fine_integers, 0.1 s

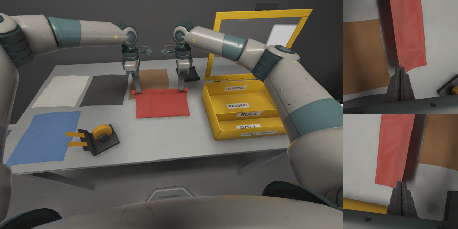R 652 -108 961, -13 0 -99, 99 -3 -13, 2. L 662 115 959, -13 0 -99, -99 3 13, 2. Base. Head -6 54. Camera 130 -7 1459, 58 -6 -82, -10 -100 0
65161,-10844,96073,-21834,-21206,1405,192,66236,11485,95940,21155,-21857,-1411,167,0,0,0,-989,9494

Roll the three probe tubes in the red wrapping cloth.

67600,-10974,92256,-21814,-21194,1414,385,68686,11448,92123,21154,-21847,-1451,0,-15,15,4,-991,9493
